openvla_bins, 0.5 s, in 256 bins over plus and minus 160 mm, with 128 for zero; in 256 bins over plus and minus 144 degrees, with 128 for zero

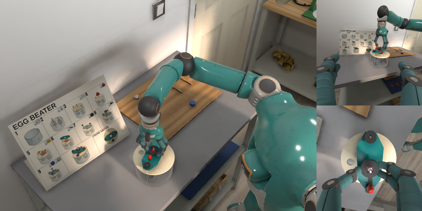R -20 166 1259, 5 70 71, 95 18 -24, 32, tips 0 -25 145, 12 25 146, -12 24 146. L 65 370 995, -49 -58 66, 87 -35 34, 126, tips 0 75 145, 12 -74 147, -12 -74 147. Base. Camera 1170, 0 -70 -72

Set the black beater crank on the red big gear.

128 126 128 128 128 128 36 128 128 128 128 128 128 128 128 128 128 128 128 128 128 128 255 128 128 128 128 128 128 128 128 128 128 128 128
